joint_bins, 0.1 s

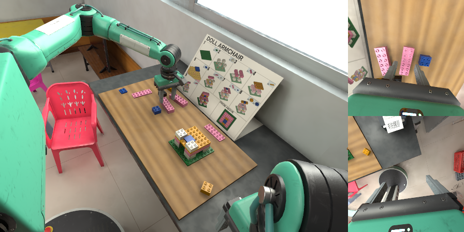R joints 114 69 -90 122 -71 104 -125, 442 -334 268, 0 0 -100, 0 -100 0, 110. L joints 94 55 -102 101 90 -80 -39, 588 314 58, 1 0 -100, -100 -8 -1, 48. Torso joints 606. Base. Camera 288 -346 642, 34 64 -69, 92 -39 8

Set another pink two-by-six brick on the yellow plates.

128 128 128 128 128 128 128 255 126 128 128 128 126 130 128 110 128 128 128 128
